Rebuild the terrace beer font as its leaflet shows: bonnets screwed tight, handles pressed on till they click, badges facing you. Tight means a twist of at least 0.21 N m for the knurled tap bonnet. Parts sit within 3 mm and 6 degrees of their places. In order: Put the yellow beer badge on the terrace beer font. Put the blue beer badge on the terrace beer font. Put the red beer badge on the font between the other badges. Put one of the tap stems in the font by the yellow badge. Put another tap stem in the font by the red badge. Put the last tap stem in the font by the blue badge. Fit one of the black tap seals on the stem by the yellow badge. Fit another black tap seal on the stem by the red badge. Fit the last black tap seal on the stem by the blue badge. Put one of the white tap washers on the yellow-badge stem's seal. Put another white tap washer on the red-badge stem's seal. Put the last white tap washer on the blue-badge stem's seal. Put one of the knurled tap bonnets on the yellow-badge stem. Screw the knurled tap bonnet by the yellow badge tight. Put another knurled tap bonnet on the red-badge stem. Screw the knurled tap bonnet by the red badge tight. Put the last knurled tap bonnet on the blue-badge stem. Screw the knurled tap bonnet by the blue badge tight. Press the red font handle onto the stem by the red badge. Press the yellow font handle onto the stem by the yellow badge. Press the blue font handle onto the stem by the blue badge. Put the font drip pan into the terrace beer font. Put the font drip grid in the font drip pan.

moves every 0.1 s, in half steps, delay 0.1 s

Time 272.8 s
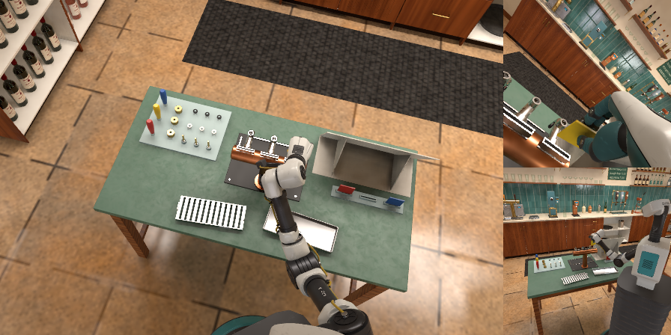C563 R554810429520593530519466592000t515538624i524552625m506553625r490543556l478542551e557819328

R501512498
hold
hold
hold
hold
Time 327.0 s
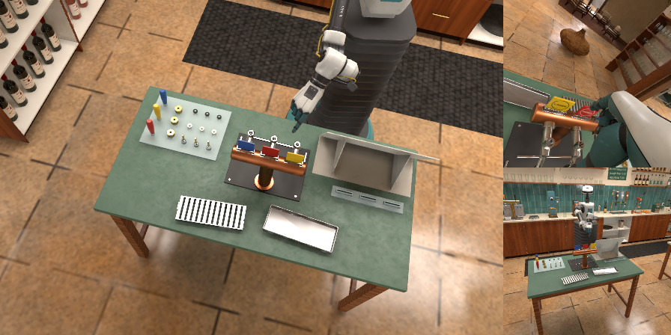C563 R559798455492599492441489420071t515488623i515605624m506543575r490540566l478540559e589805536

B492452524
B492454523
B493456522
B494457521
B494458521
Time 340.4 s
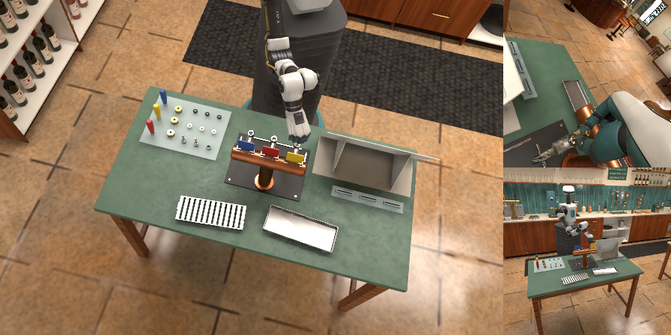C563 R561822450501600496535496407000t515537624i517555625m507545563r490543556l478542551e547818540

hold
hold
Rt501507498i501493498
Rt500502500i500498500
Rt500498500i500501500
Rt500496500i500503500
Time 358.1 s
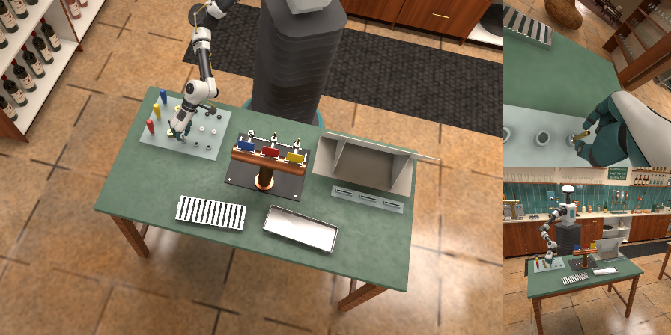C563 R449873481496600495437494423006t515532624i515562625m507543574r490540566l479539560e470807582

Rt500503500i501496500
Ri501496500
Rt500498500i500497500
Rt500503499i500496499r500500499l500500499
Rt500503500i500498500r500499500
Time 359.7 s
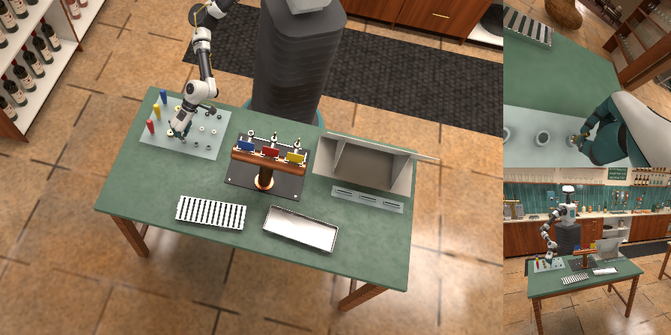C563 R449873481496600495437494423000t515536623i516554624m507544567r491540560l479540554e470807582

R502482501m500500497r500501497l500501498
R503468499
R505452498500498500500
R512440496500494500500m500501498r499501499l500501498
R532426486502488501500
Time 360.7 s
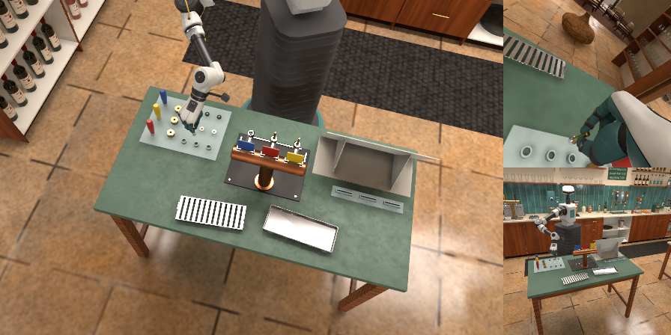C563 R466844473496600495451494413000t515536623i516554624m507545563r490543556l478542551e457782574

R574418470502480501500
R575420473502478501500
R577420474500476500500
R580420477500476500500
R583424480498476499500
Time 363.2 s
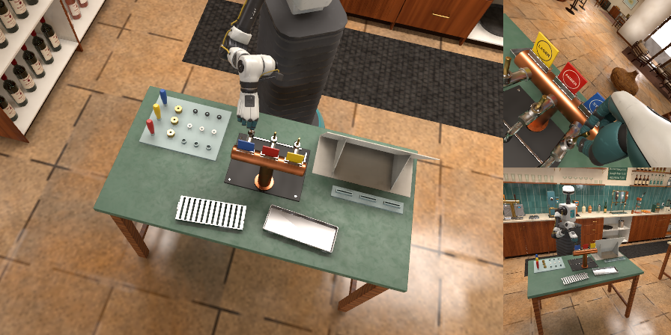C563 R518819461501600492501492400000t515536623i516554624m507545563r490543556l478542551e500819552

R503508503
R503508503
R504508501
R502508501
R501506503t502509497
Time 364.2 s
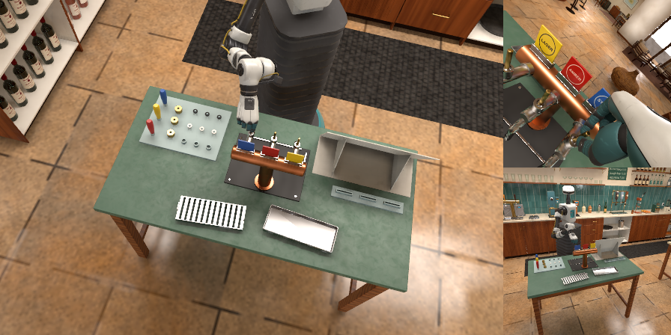C563 R518823461501600492501492400000t516536623i516554625m507545563r490543556l478542551e500820554

Rt500498500i500502500
Rt500496500i500503500
Rt500496500i499504500
Ri499503500
Ri499505500m500499504r500499502l500499501
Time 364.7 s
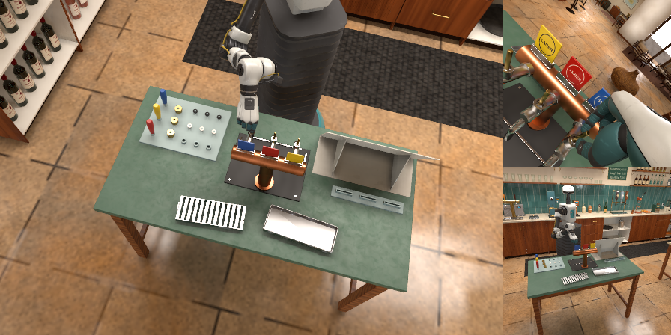C563 R518822461501600492501492400005t515532623i516558625m507545563r490543556l478542551e500820554

Ri500505500r500498506l500498505
R502492501t500498501m499499508r500498504l500498504
R502476501i500503501r500497504l501499506
R499460504500502500500m500501504r500498504
R492448510500508500500i499501500m500500502l501500504
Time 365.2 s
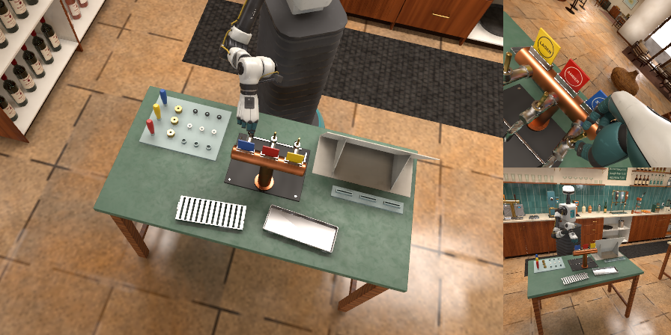C563 R518819461501600492501492400010t515529624i516564626m506544571r490539562l479539557e499819553

R478452520503516499500m500500502l500500502
R453482539503524499500r500500502
R434514556502530501500m500500502r500501501l500500501
R434544562504534501500r500501501
R443564561504534501500r500501501
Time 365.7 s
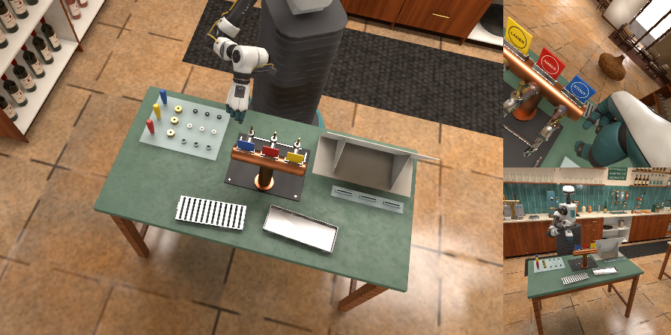C563 R505818472499600493478493403010t515529624i515565625m506543574r490540565l479539559e479810563

R454578560504532501500
R463580559503528499500
R469584559503528499500
R473586560502526501500
R476588564503524499500
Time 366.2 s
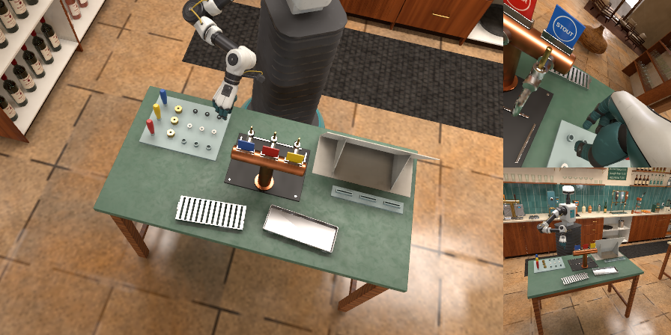C563 R494840488498600496454495412010t515529624i515565625m506543574r490540566l479539560e464799581

R477584568503520499500
R479580573500518500500
R481574574500516500500
R484566571500514500500
R487556563500512500500
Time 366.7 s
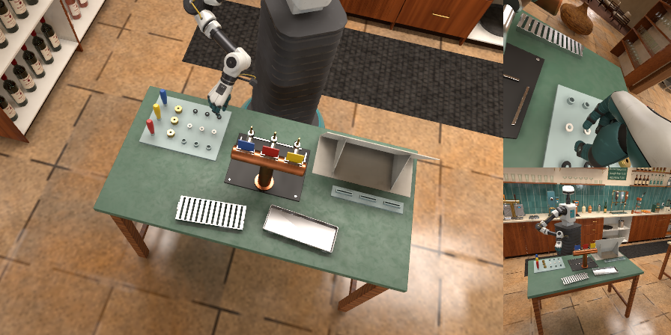C563 R488861507498600497440496420010t515529624i515565625m506543574r490540566l479539560e464801598

R493538546502508501500
R497520528502504501500
R501508511
hold
hold
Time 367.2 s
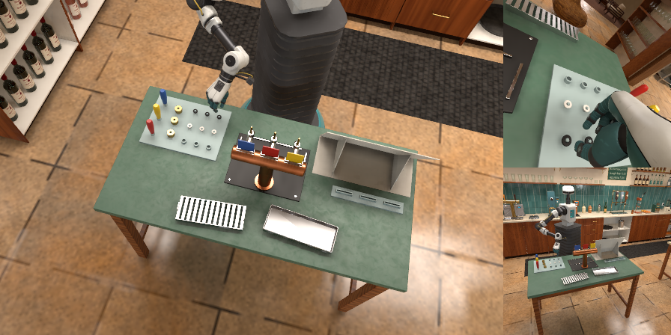C563 R486867514498600497437496423010t515529624i515565625m506543574r490540566l479539560e466802605

hold
hold
hold
R503498497
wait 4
Rt500494501i500508502m499500506
Rt499480502i502521503m499505525
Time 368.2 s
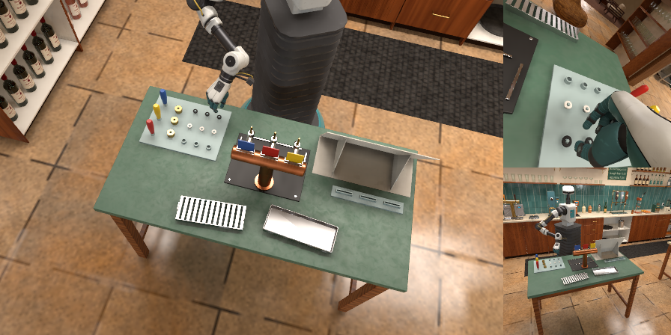C563 R486867514498600497437496423010t515529624i515565625m506543574r490540566l479539560e466802605

Rt500467501i505532501m498530545
Rt500467498i505532497m499552544
Rt501476496i506521496m498553526
Rt500488497i505510497m503537507
Rm502518500
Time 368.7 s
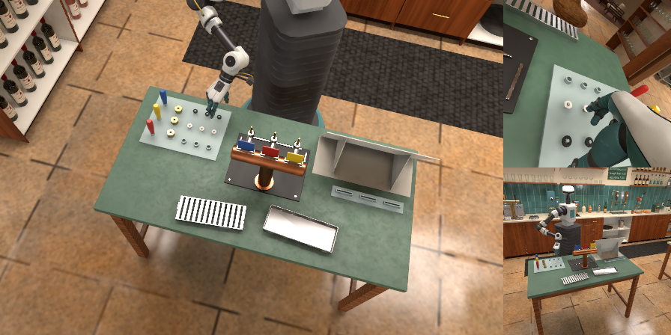C563 R486867514498600497437496423093t515491624i521604625m504594626r490540566l479539560e466802605

hold
hold
R503508497t500508501i500488501m501491499
R503522497t500511501i500484501m500488499
R503536497t500515501i500485501m500489500
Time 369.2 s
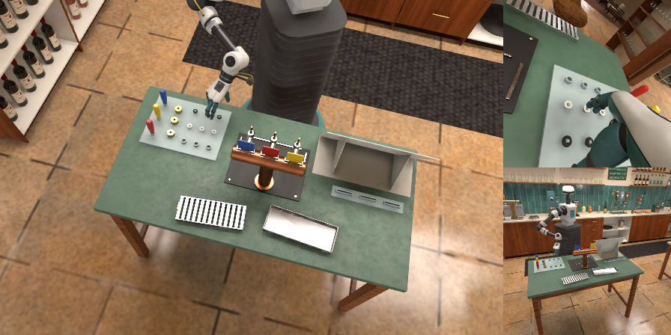C563 R486868514498600497437496423093t515492624i524599625m506601625r490540566l479539560e469806606

R503540497t500513500i500487500m500487500
R504534499t500512500i500487500m500487500
R504522499t500513500i500488500m500488500
R503510499t500513500i500488500m500488500
Rt500511500i500495500m500488500
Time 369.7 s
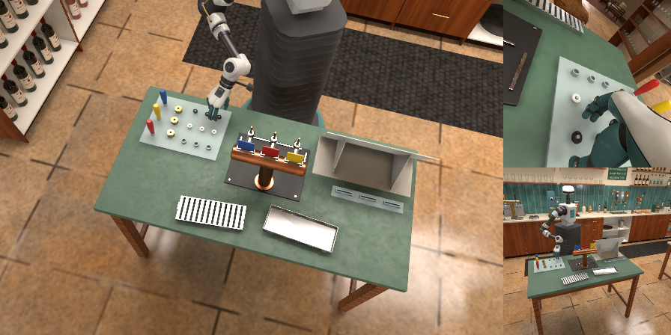C563 R486876513498600497437496422053t515512624i524578625m506582625r490540566l479539560e478814609

Rt500510500i500495500m500489500
Rt500502500i500497500m500495500
Rt500503500m500497500
Rt500501500i500499500
R503504499t500506499i500498499m500497499r500500498l500500498
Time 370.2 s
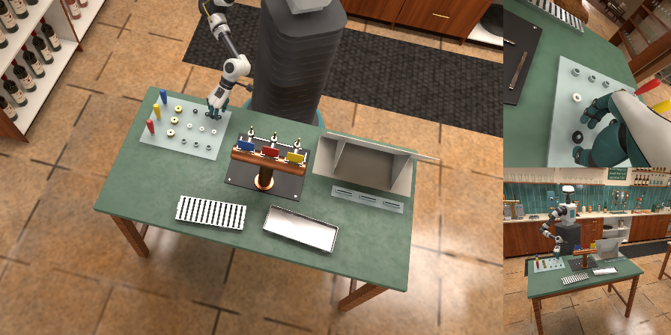C563 R486877513498600497437496423034t515522624i524570625m506570625r490540566l479539560e478814609

R500514500t500502500i500498500m500499500r499500500l501500500
R500520500t500506499i500496500m500497500r500500499l500500499
R503520499t500499501i500501501m500501501r500500501l500500501
R504514499t500499500
Ri500502500r500500501
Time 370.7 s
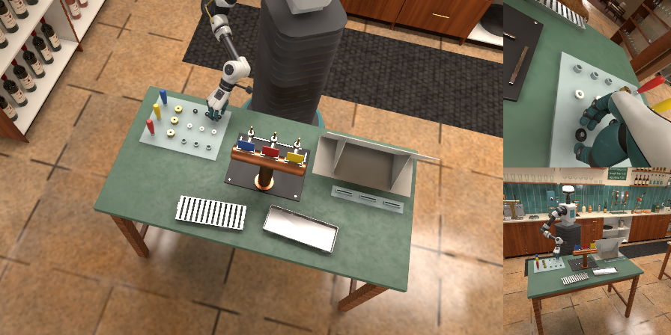C563 R486881513498600497437496423027t515526624i524568625m506568625r490540565l478539559e481817610

hold
Rt500499500
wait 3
R501498498
hold
hold
Rt500501500i500499500m500498500
Rt500505500i500495500m500495500
R502500501m500495500
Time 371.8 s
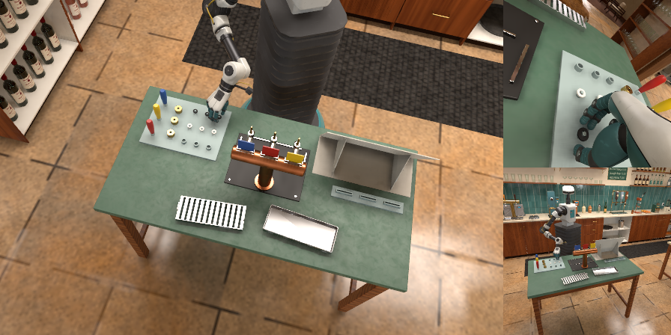C563 R486882514498600497437496423028t515525624i524568625m506568626r490540566l478539560e481817610

Ri500495500m500495500
R503498499t500504500i500495500m500495500
Rt500504500
Rt500504500
Rt500502499m500498499
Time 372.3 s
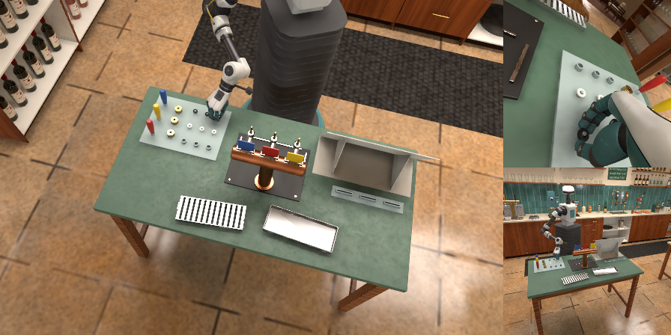C563 R486882514498600497437496423016t515530624i524562626m506561626r490540566l478539560e481817610

Rt501506498i499496499m500496498r500500498l501500498
R503494499t501507498r500500497
R503484499t501507498i499495498l501500497
R503468497r500500497
R515448488500494500500m500497499r500500497l501500498
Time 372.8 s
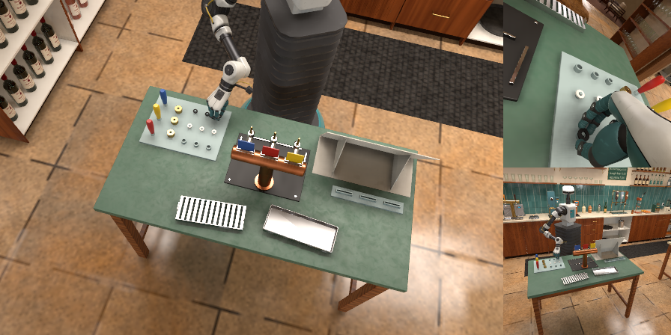C563 R486879514498600497437496423013t515532624i524561625m506560625r490540563l479539557e479815610

R529430476500486500500l500500498
R544422464500482500500r500500497l500500498
R555420456502480501500
R561420451502480501500r500501497l500501498
R562422449502480501500
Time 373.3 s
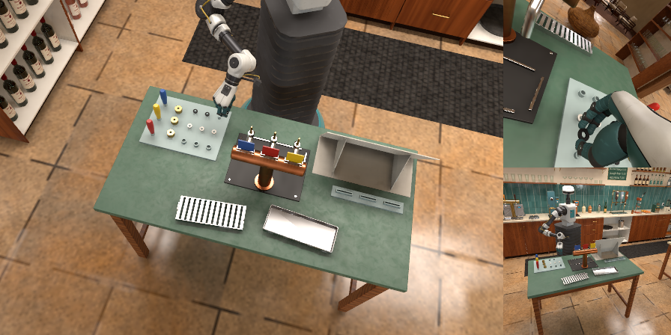C563 R497859505498600497449497414013t515532624i524561625m506559625r490540559l479540554e476815601

R563424448500480500500
R565424446500482500500t500507498r499501498l500501498
R565428446500482500500
R567428447500482500500
R567430447500482500500r500502499l500501499
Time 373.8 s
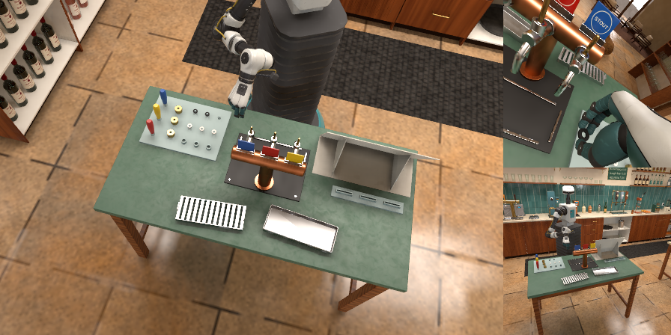C563 R513841491499600497465497406013t515532624i524561625m506559625r490541556l478541551e497829583

R568428443500482500500
R566432444501482503500
R568432443499484502500
R570436444500484500500
R570438444500484500500
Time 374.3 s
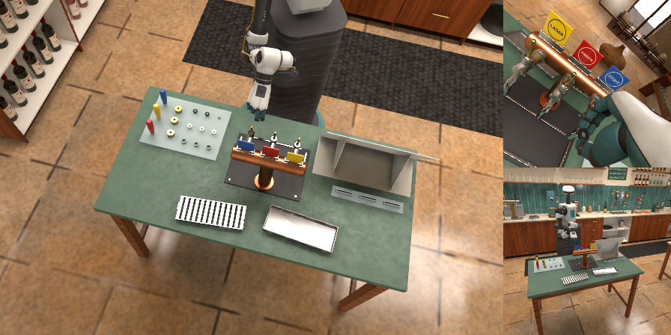C563 R531823476499600497480497402013t515532624i524561625m506559625r490543556l478542551e528830558

R570442444498484499500
R573444441498484499500
R575452441498486499500
R578460438498486499500
R578478440498486499500
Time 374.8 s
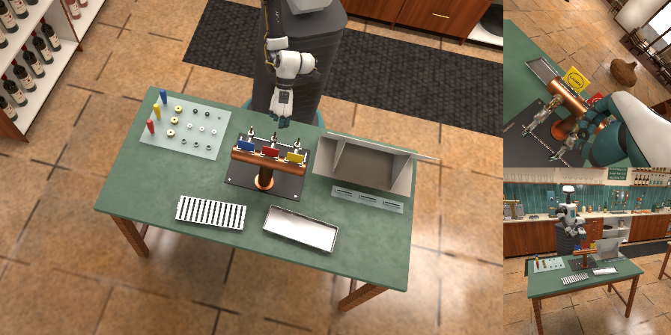C563 R550810459500600497494497400013t515532624i524561625m506559625r490543556l478542551e550818541

R572496444498488499500
R551516463498492499500
R527530482498494499500
R510532497
R504524501
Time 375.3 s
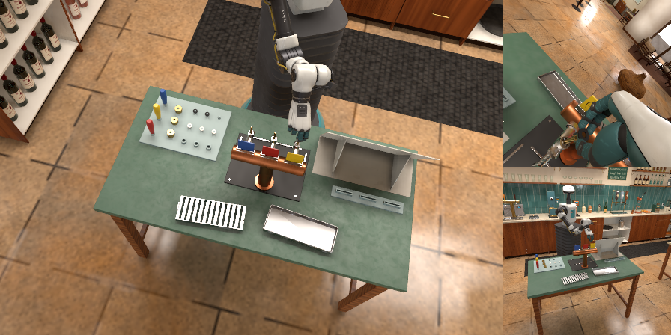C563 R561815450500600496501496400013t515532624i524561625m506559625r490543556l478542551e556815539

R501512503
R501502503
hold
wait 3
R501496504
R502496507
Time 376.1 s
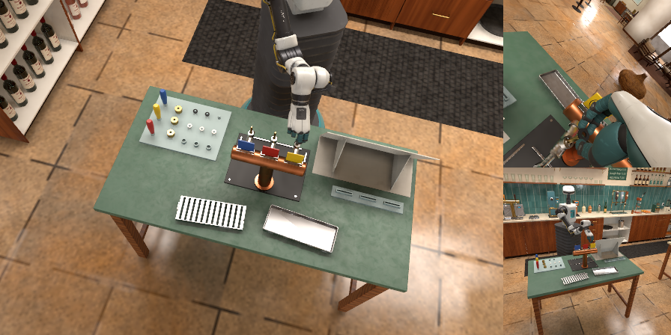C563 R561817450500600496501496400013t515532624i524561625m506559625r490543556l478542551e556816541

hold
hold
hold
R501498503
R500502500503500499500
R500504500
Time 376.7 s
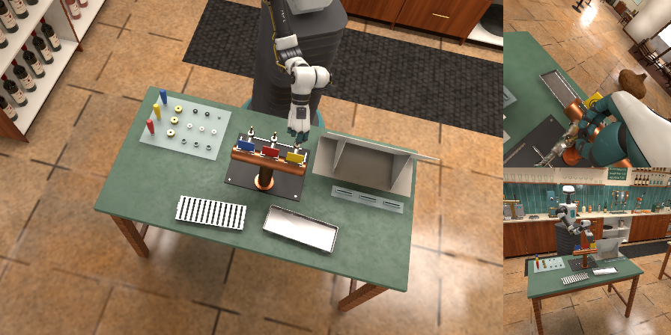C563 R561817451500600497501497400013t515532624i524561625m506559625r490543556l478542551e556816541

R502506501
R501508503500500500500
R501508503
R501508503
R501508503
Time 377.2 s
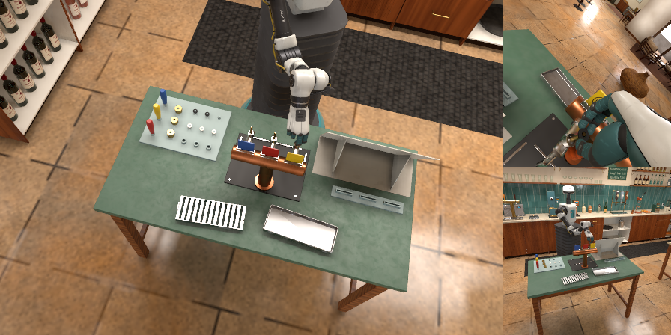C563 R561820451501600497501497400013t515532624i524561625m506559625r490543556l478542551e555817541

R501508503
R501508503
R501510503
R501508503
R501508503
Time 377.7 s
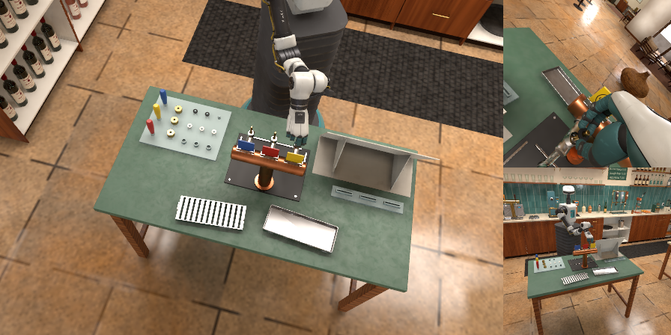C563 R561823451501600498501497400013t515532624i524561625m506559625r490543556l478542551e555818543

R501508503
R501508503
R501508503
R503508503
R503508503
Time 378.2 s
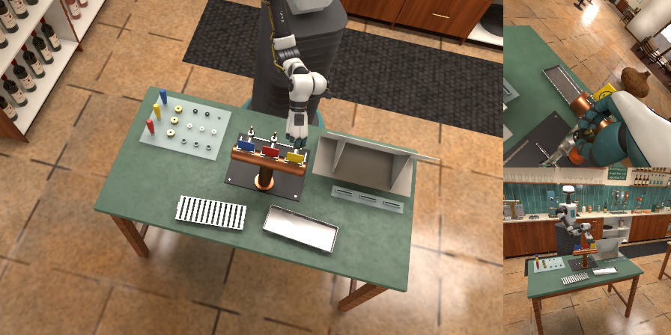C563 R561827451501600497501497400013t515532624i524561625m506559625r490543556l478542551e555819544

R501508503
R501506503
hold
R501496503
hold
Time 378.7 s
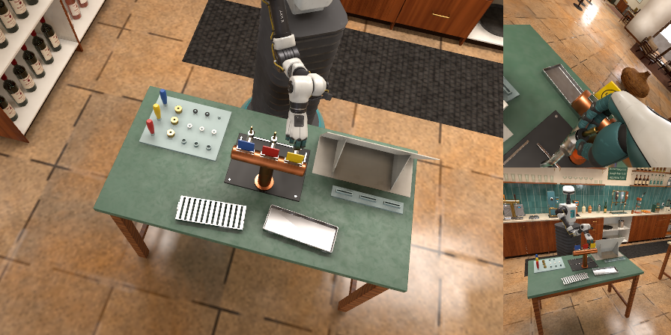C563 R561828450501600497501497400013t515532624i524561625m506559625r490543556l478542551e554819544

hold
hold
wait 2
Rt499504499i500498500m500499500
Rt500501500i500499500m500499500
Rt500498500i500502500m500502500
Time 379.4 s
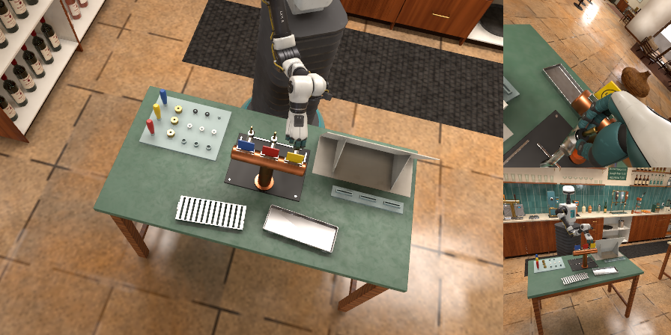C563 R561828450501600497501497400014t515532624i524561625m506560625r490543556l478542551e554819544

Rt500496500i500504500m500504500
Rt500493500i500507500m500509500r500499501l500499501
Ri500507500m500509500r500499502l500500503
Rm500506500r500498506l500499504
Rr500499504l501498506
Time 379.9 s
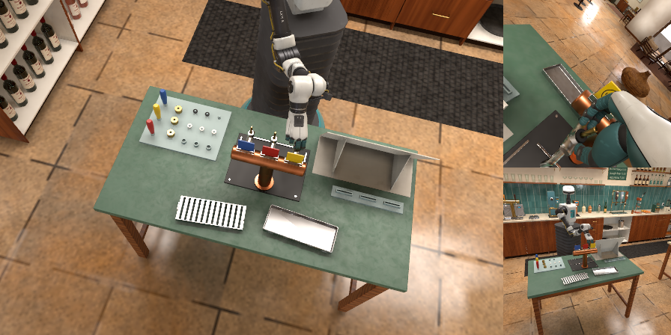C563 R561828450501600497501497400030t515524624i524569625m506569625r490542558l478542553e554819544

R501490504r500497504
R501474504r500498503l500499502
R501456503r500499503l500500502
R503442503r500500502
R496434505500494500500r500500502
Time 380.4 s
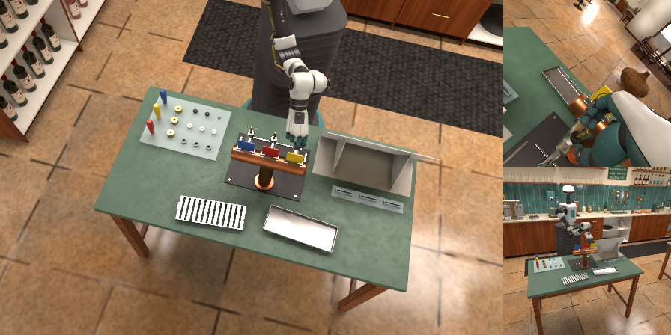C563 R561820451501600497501497400031t514524624i524570625m506570625r490539564l478540558e555817542

R482430511500482500500r500500502
R463432517500472500500r500501501
R441440524500464500500r500501501l501499501
R427456528501462498500
R417470531501462498500
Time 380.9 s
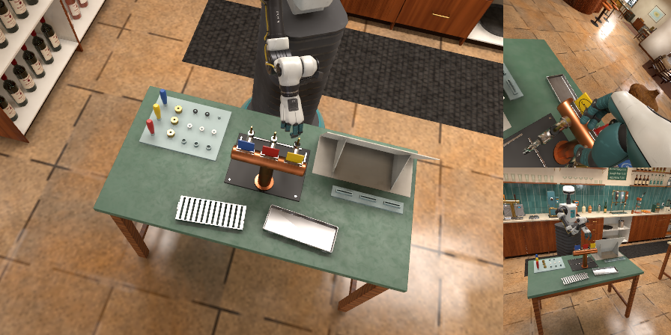C563 R550805455502600497526497403031t515524624i524570625m506570625r490540566l479539560e539814534

R411482531500460500500
R409494532500460500500
R410506533501462498500
R408518534501462496500
R408526534501462496500
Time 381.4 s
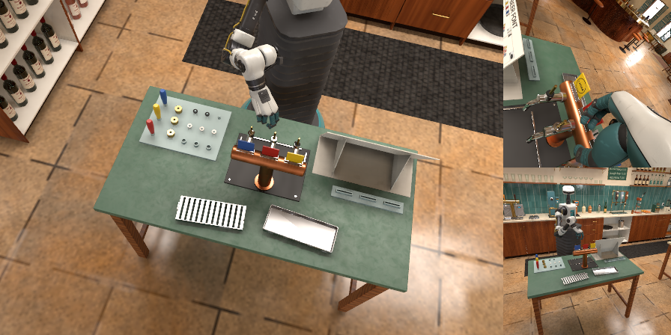C563 R526806462502600498558497418031t515524624i524570625m506570625r490540566l479539560e493807542

R409538536501464496500
R412548535499464496500
R414558536499466497500
R419562538499468497500
R425568540501470498500
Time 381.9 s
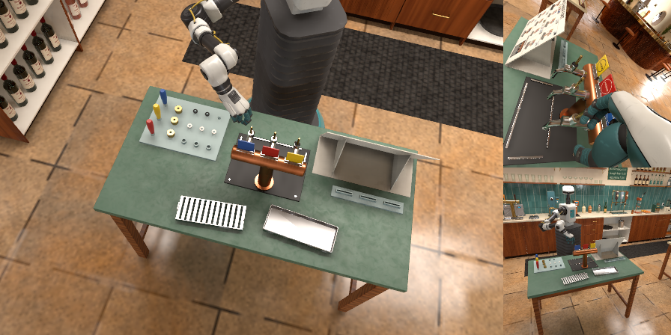C563 R503820472504600499581496441031t515524624i524570625m506570625r490540566l479539560e462782561

R429572541500472500500
R436576545500474500500
R443578550500476500500
R449580556499478502500
R454580560499478502500
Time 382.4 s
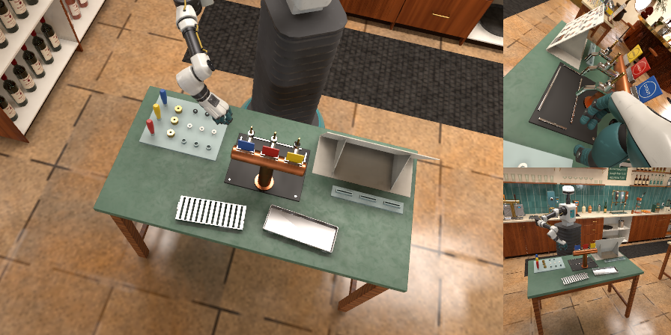C563 R486840483504600500592496461031t515524624i524570625m506570625r490540566l479539560e457770567

R458580566499480502500
R465578570500482500500
R469574576499484502500
R473574579499486502500
R476568581499486502500
